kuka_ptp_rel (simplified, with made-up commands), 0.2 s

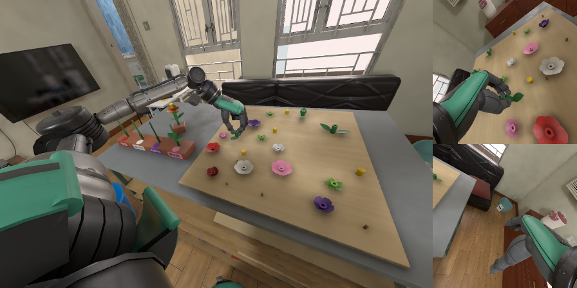R joints 122 73 -66 108 87 -98 34, 482 -323 1134, 0 0 -100, 100 0 0, 96, tips 15 -12 123, 21 106 124, 4 106 125, -13 107 122, -28 104 102. L joints 124 87 -107 102 118 -64 -45, 496 354 913, 3 -2 -100, -57 82 -3, 6, tips 15 -37 124, 24 -58 126, 6 -58 126, -10 -40 62, -21 -40 56. Torso joints 164. Base. Head 45 30. Camera 165 64 1216, 49 61 -62, 69 -71 -16

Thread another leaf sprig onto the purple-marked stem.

R: PTP_REL {A1 0.03, A2 0.02, A3 0.03, A4 0.07, A5 0.02, A6 -0.04, A7 0.05}
L: PTP_REL {A1 0.59, A2 1.97, A3 0.69, A4 1.12, A5 -0.62, A6 -0.48, A7 1.23}
L: GRIP(0.0)
L: SET_ring({ring_x 0.1, ring_y -1.0, ring_z -1.3})
L: SET_little({little_x -0.5, little_y 0.1, little_z -1.1})
